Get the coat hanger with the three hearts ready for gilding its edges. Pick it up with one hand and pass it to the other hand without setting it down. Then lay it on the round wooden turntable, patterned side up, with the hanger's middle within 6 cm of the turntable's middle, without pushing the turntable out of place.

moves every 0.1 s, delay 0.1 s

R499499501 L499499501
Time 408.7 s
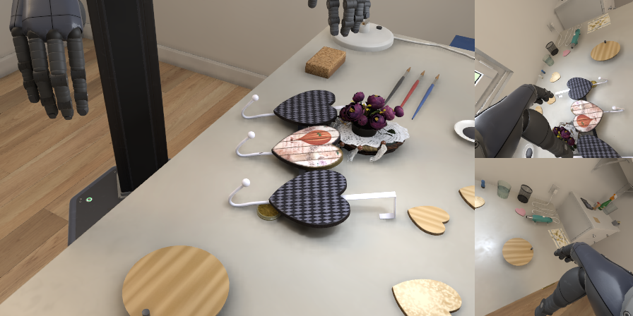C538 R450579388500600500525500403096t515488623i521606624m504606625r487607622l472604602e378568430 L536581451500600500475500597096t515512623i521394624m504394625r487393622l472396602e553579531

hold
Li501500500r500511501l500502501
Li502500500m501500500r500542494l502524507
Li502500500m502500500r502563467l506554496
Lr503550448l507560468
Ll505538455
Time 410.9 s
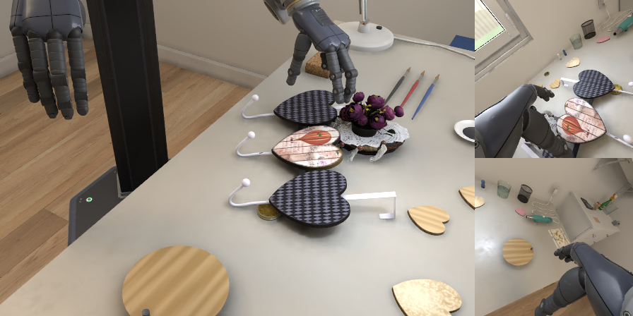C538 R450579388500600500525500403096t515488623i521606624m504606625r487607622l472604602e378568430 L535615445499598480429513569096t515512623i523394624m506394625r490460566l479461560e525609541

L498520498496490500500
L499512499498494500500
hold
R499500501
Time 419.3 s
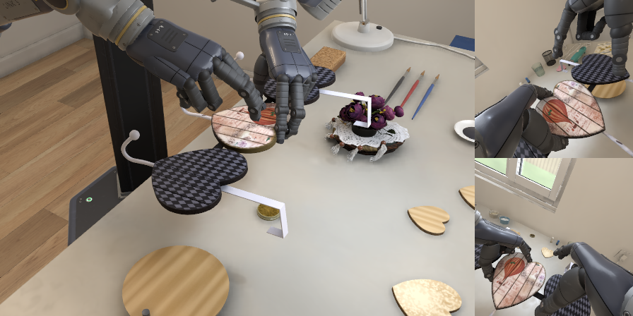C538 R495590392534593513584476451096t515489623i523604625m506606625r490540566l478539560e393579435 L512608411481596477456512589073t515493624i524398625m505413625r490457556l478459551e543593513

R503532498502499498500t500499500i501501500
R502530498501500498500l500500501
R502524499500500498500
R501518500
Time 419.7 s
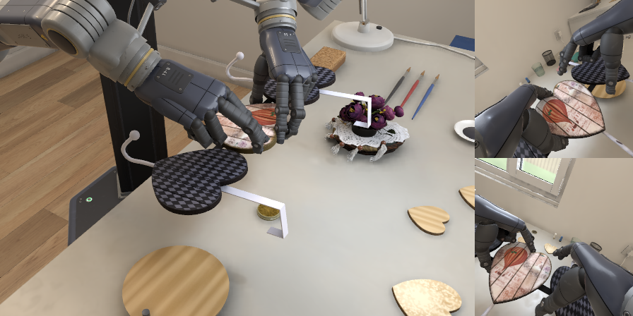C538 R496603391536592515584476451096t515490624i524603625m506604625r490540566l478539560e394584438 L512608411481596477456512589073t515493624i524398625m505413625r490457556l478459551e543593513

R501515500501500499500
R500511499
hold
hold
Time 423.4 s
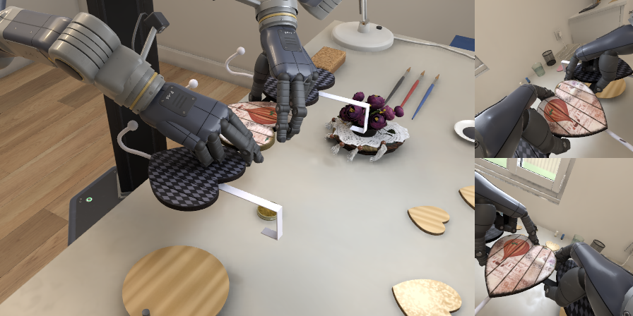C538 R497610391537592516583475451041t515526622i522592628m508572624r490542556l478542551e395587440 L512608412481595477456512589083t516499624i524394624m505407625r490457556l478459551e543593513

L498488503t500504499m501494499r500500504l500501504
L498479505m500502501r500500504
L496469510m500505501r500500502l500500502e510484493
L495463517r500500502e512482495
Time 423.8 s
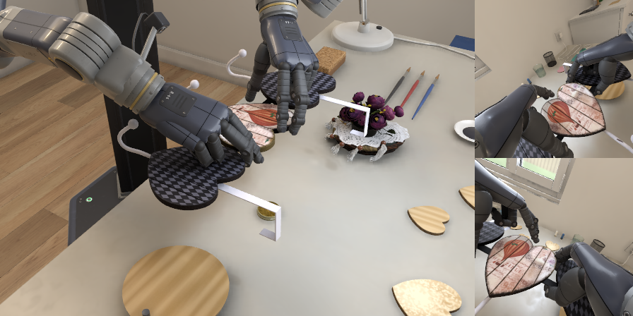C538 R497610391537592516583475451041t515526623i522592628m507572624r489542556l478542551e395587440 L512603413481595477456512589096t515513623i524394624m506390625r490459563l478460557e544591512

L495467531e510489506
L495476543r500501501l501500501e507497518
L496483546r500501501e504501524
L497487544r500501501e502502524
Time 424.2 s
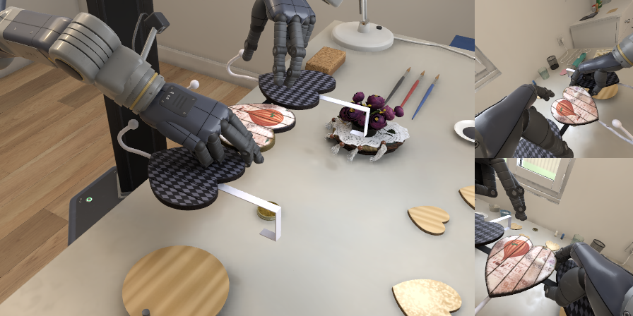C538 R497610391537592516583475451041t515526623i522592628m507572624r489542556l478542551e395587440 L511591423481595477456512589096t515513623i524394624m506393625r490459565l478460558e548586515

L497491536e501502520
Rt502520495i504494501m498488497r500501500 L497494526e501501514
L497496513
hold
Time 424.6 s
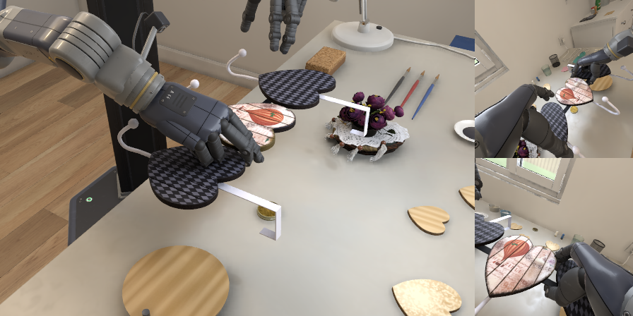C538 R497610391537592516583475451041t515526623i522593628m507572624r489542556l478542551e396587440 L509585441481595477456513589096t515513623i524394624m506393625r490460566l479460559e549587524

L499499501
hold
R497498500
R492500495500503499500e494500499
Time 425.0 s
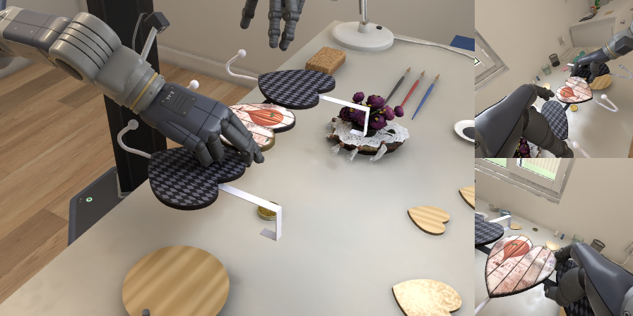C538 R497610391537592516583475451042t515526623i522593628m507572624r490543556l478542551e396587440 L509585442481595478456512589096t515513623i524394624m506393625r490460566l479460559e549587525

R485503487500508499500
R477507479499512499500
R471509474499515499500
R467510470499517498500
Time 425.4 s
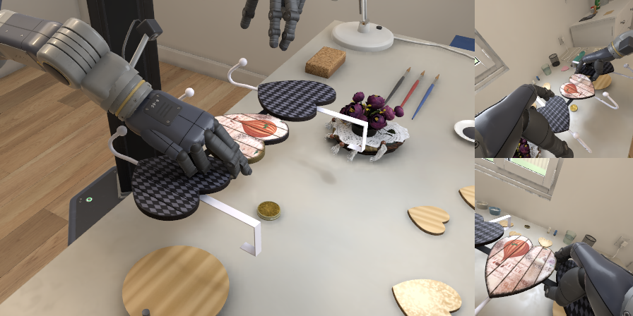C538 R492612385539592510578474443042t515526623i522593628m507572624r490543556l478542551e391589441 L509585442481595478456512589096t515513623i524394624m506393625r490460566l479460559e549587525

R466510468499518498500
R465511467499518499500
R465511467499518499500
R465512468499518498500e490503503
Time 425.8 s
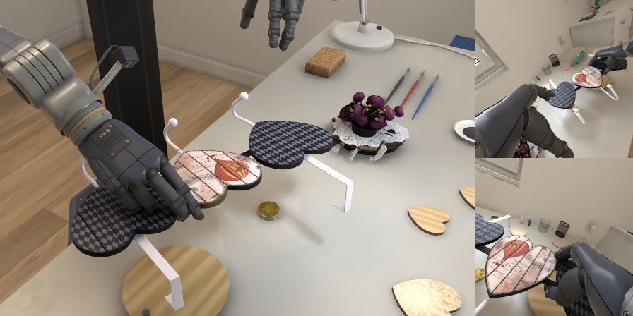C538 R477617370541591498559471425042t515526623i522593628m507572624r490543556l478542551e385594444 L509585442481596478456512589096t515513623i524394624m506393625r490460566l479460559e549587525

R466512468499518498500
R467515469499518499500
R470520472499516499500
R480527482499510499500t502519495i504495500m497488497
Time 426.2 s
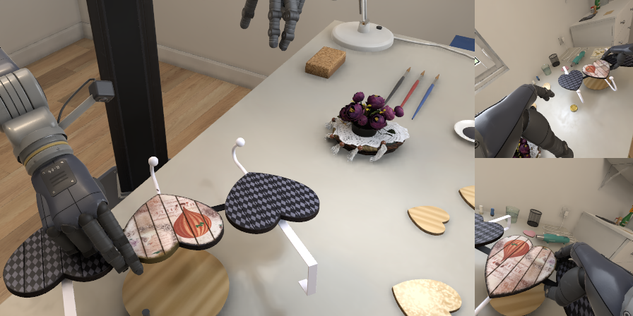C538 R463623355541590485536469412042t515526623i522593628m507572624r490543556l478542551e382595445 L509585442481596478456512589096t515513623i524394624m506393625r490460566l479460559e549587525

R491531492499505499500
R497527499
R499519501
R500512501
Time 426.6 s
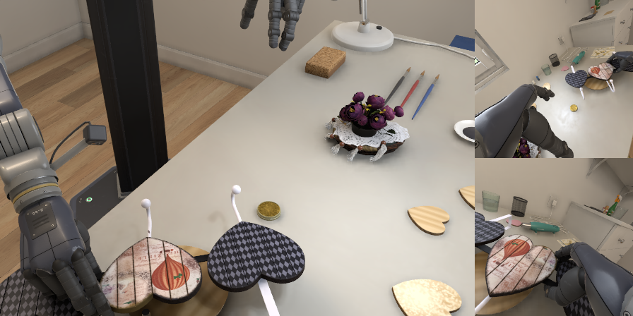C538 R457636349539590480527468409041t515526623i522592627m507572624r490543556l478542551e384597447 L509585442481596478456512589096t515513623i524394624m506393625r490460566l479460559e549587525

R500509502
R499504502
hold
R499498501
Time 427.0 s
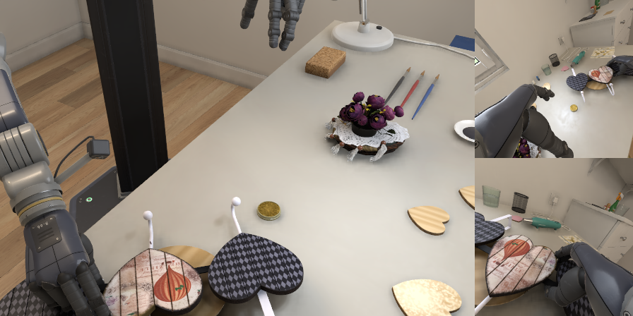C538 R457641349539590480527468409041t515526623i522592627m507572624r490543556l478542551e385598447 L509585442481596478456512589096t515513623i524394624m506393625r490460566l479460559e549587525

hold
Rt502514497i502496501m499491498
Rt501505499i501499500m499497499
R500497502t500499500i500501500m500501500
R500496502t500498500i501502500m500502500
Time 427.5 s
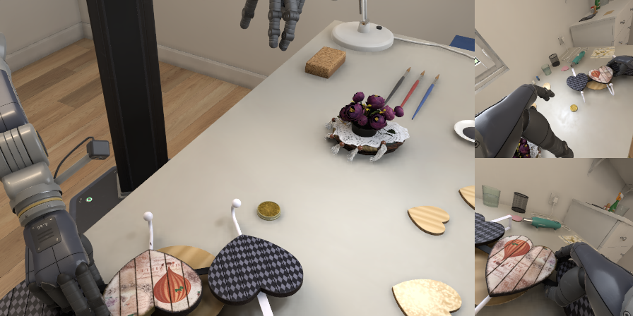C538 R457641349539590480527468409042t515525623i522593627m507573625r490543556l478542551e385598447 L509585442481596478456512589096t515513623i524394624m506393625r490460566l479460559e549587525

Rt500498500i501500501m500503500
Rt500497500i501502500m500504500
R499499501t500479501i501507498m499520500r500498503l500498504
R499498501t501471501i502510497m499527500r500497504l500499503
